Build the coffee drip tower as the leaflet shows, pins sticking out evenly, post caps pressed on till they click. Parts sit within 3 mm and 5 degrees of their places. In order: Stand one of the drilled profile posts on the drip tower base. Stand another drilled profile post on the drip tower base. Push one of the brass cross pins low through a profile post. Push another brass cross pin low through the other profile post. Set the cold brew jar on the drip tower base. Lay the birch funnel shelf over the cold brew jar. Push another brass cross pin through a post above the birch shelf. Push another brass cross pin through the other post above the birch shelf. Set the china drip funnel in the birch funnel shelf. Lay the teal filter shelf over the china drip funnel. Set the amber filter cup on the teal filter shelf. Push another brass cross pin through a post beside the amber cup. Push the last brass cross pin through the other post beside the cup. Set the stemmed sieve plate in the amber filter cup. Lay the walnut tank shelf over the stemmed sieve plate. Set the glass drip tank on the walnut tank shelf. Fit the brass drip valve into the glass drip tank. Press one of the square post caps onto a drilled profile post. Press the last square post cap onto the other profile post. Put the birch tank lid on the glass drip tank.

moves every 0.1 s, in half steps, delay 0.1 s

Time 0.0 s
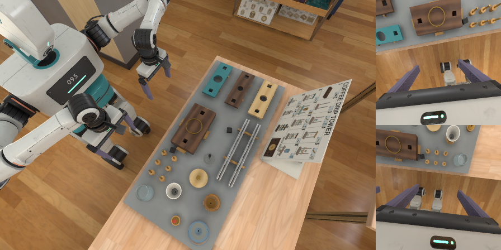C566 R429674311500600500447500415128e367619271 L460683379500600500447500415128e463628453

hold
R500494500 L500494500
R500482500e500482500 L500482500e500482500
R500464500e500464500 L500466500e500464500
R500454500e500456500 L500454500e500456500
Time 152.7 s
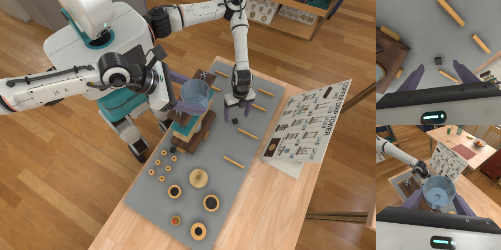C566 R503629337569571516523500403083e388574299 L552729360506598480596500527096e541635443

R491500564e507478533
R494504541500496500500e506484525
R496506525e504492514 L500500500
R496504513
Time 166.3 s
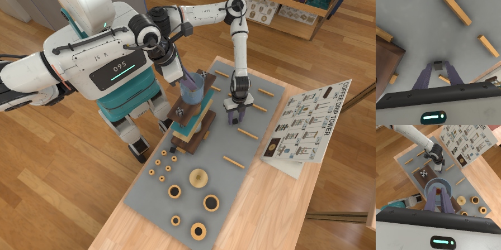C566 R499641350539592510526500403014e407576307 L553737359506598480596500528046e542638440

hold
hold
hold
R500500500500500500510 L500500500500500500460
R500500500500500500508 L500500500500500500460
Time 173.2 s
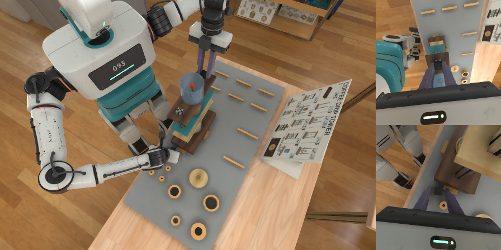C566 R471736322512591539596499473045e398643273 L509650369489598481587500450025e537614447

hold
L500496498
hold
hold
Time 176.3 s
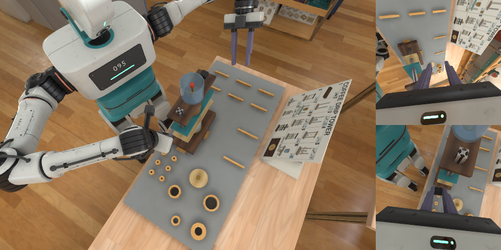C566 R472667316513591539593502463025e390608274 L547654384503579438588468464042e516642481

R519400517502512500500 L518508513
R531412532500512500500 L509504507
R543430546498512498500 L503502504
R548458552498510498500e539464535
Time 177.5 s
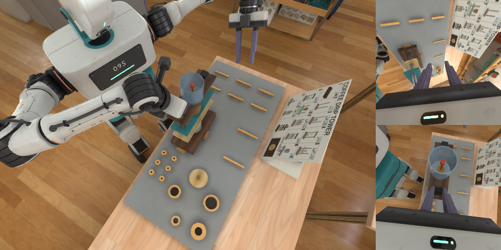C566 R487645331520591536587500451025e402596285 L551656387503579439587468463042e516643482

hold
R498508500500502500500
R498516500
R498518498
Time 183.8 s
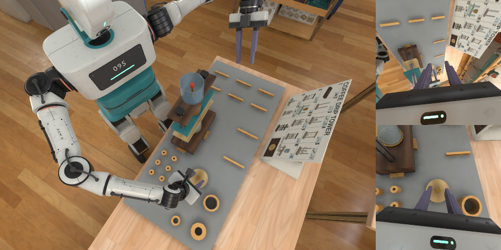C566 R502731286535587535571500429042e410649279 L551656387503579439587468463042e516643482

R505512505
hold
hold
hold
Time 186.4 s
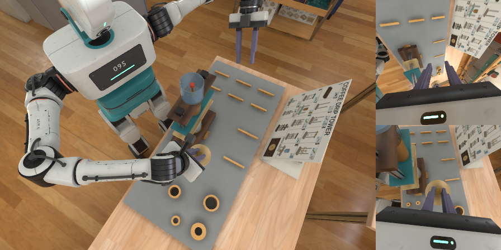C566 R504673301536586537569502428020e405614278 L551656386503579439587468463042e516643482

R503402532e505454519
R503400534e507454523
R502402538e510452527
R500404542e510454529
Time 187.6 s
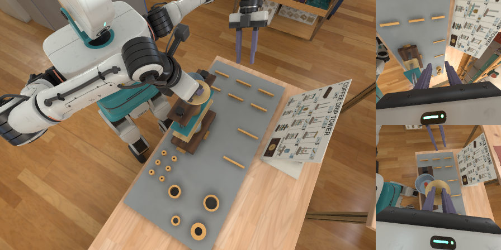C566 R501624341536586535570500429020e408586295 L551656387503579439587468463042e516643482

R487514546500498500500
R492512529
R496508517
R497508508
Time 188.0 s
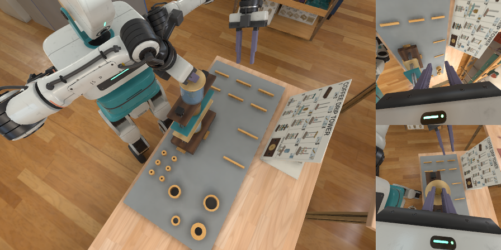C566 R499626350535587535571500429020e408585296 L551656387503579439587468463042e516643482

hold
hold
hold
hold
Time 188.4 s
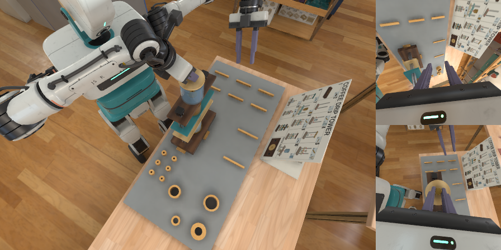C566 R498627351535586536571500429020e408586296 L551656387503579439587468463042e516643482

R500506502
R500510502498500500500
R502514502
R502514502
R500512500
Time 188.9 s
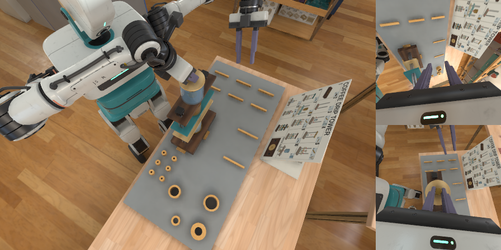C566 R499630351535587535571500429020e408586296 L551656387503579439587468463042e516643482

R500510500
hold
hold
hold
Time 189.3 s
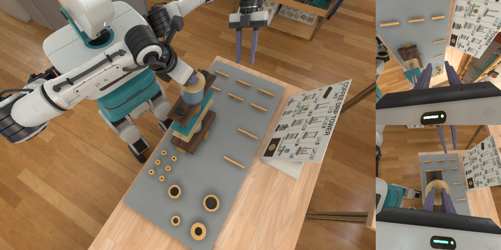C566 R499631351535587535571500429020e408587295 L551656387503579439587468463042e516643482

hold
R500500500500500500518
hold
hold
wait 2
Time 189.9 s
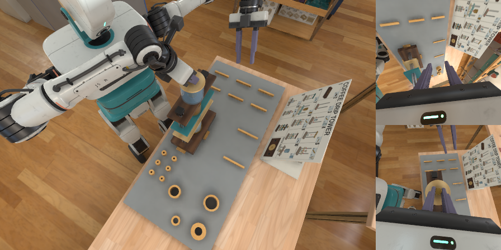C566 R499631351535587535571500429033e408587295 L551656387503579439587468463042e516643482

hold
R495492495
R488474490e486488502
R481466479e477488497
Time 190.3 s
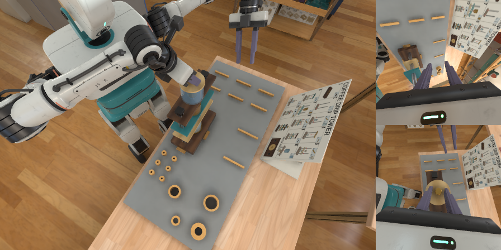C566 R498630350535587535571500429038e407586295 L551656387503579439587468463042e516643482

R475472465e472496486
R464482449e462504473
R453490430e448510463
R448494421e442516460
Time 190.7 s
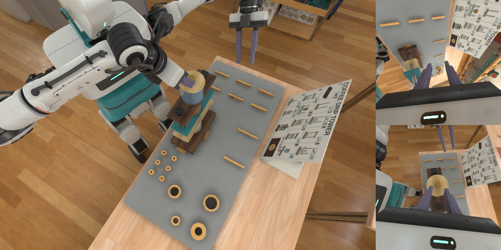C566 R491624341536587535571499429038e398586290 L551656387503579439587468463042e516643482

R445494417e442520462
R447496415e442522466
R447500415e445522472
R447502417e448522475
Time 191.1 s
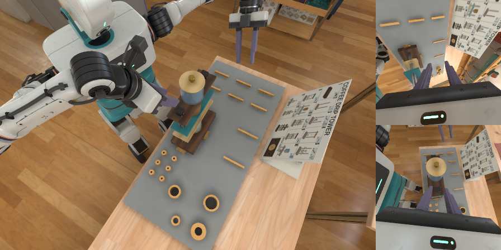C566 R479623323536586535571499429038e384591282 L551656387503579439587468463042e516643482

R450500418e452522479
R457500428e461518485
R465500442
R476500461
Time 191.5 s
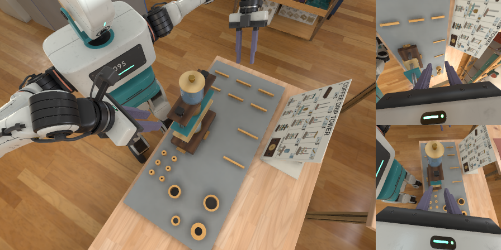C566 R468623306536586535571500429038e375596278 L551656386503579439587468463042e516643482

R484498474
R492498485
hold
hold
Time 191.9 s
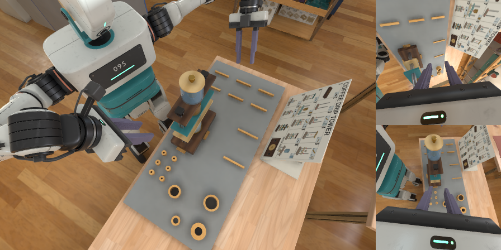C566 R465623301536587535571500429038e373597278 L551656387503579439587468463042e516643482

hold
hold
hold
hold
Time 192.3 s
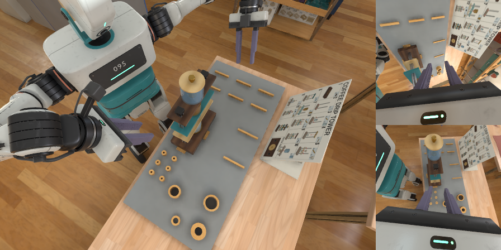C566 R465623301535587535571500429038e374597278 L551656387503579439587468463042e516643482

hold
hold
hold
hold
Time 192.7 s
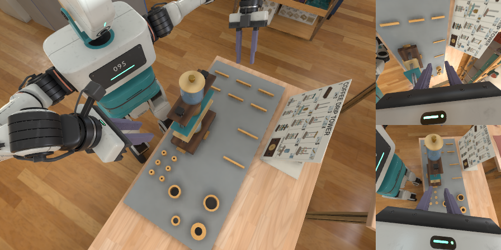C566 R465623301535587535571500429038e374597278 L551656387503579439587468463042e516643482

hold
hold
hold
hold
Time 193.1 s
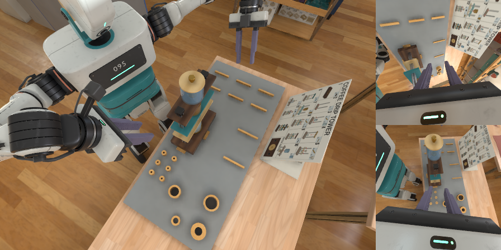C566 R465623301535587535571500429038e374597278 L551656387503579439587468463042e516643482

done
